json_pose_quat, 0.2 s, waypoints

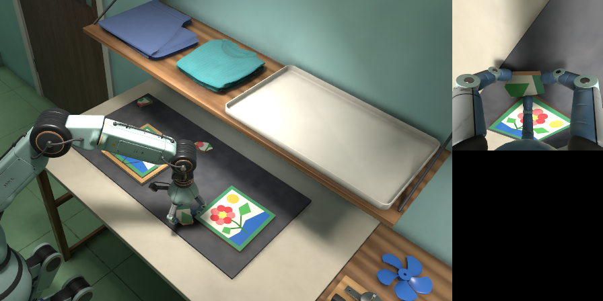R 442 -374 36, 0 1 -100, 98 19 0, 50, tips 0 -36 140, 26 16 135, -27 16 136. Base. Camera -202 -1010 1178, 58 44 -69, 66 -75 7
{"arm": {"position": [0.442, -0.374, 0.036], "rotation": [0.002, -0.638, -0.770, -0.001], "gripper": 0.050, "thumb": [0.000, -0.036, 0.140], "index": [0.026, 0.016, 0.135], "middle": [-0.027, 0.016, 0.136]}, "base": [0.000, 0.000, 0.000]}

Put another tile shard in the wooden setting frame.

{"arm": {"position": [0.455, -0.346, 0.037], "rotation": [0.002, -0.751, -0.661, -0.001], "gripper": 0.035, "thumb": [0.000, -0.025, 0.135], "index": [0.020, 0.008, 0.132], "middle": [-0.019, 0.009, 0.131]}}
